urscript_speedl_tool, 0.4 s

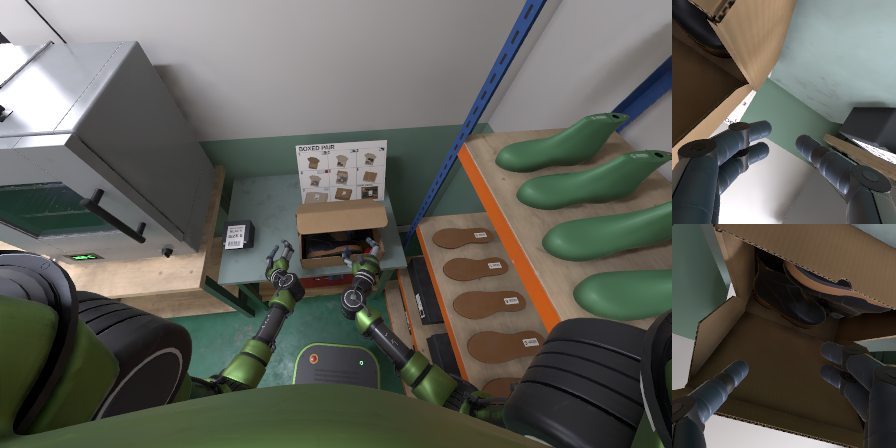R 81 784 382, -13 48 87, -86 38 -34, 68, tips 0 -43 146, 12 42 147, -12 42 147. L -221 872 426, -7 30 95, -85 47 -21, 23, tips 0 20 145, 12 -20 146, -12 -21 146. Base. Camera 1817, 0 85 52, 100 0 0

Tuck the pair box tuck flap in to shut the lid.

speedl(in_tool([-0.086, 0.012, -0.089, -0.24, 0.40, -0.53]), a=5) # right
rq_move(117) # right
set_thumb([0.000, 0.000, 0.000]) # right
set_index([0.000, 0.000, 0.000]) # right
set_middle([0.000, 0.000, 0.000]) # right
speedl(in_tool([-0.055, 0.122, 0.026, -0.05, 0.09, -0.68]), a=5) # left
rq_move(201) # left
set_thumb([0.000, 0.008, 0.003]) # left
set_index([0.000, -0.002, 0.003]) # left
set_middle([0.000, -0.003, 0.003]) # left
set_base([0.000, 0.000, 0.000])
